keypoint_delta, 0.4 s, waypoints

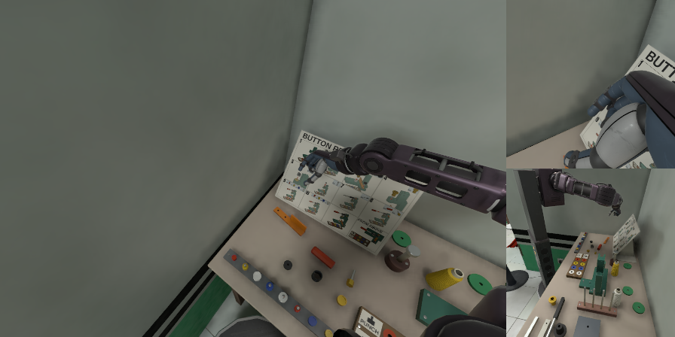R 145 445 374, -56 82 -13, -10 9 99, 29, tips 13 11 105, 12 68 105, 5 36 62, -8 34 55, -18 32 50. Base. Camera 701, 0 75 67, 100 0 0

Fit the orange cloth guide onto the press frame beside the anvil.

R474506528548507462514507452t500500500i500501500m500500500l500500500 B500500500
